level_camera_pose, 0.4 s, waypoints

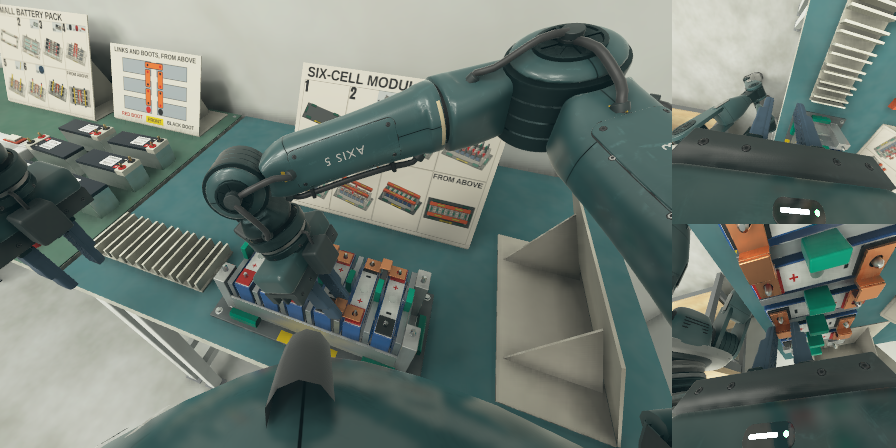R -1 375 202, 47 87 -18, 35 0 94, 19. L -324 312 216, 1 100 0, 35 0 94, 29. Base. Head -5 47. Camera 491, 0 73 68, 100 0 0
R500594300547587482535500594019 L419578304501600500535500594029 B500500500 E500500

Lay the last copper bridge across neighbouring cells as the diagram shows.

R500594300547586482535501593034 L419578304502600500535500594029
